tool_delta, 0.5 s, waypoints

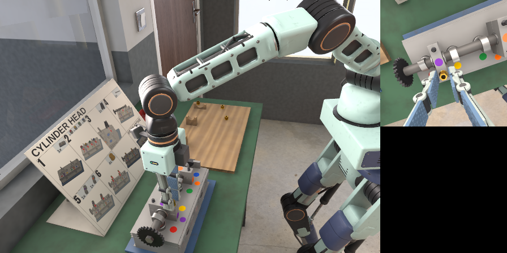R -76 546 501, 0 100 1, 39 -1 92, 22. Base. Camera 688, -3 56 83, 100 6 0

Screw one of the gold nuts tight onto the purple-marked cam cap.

R500501500500500443478 B500500500
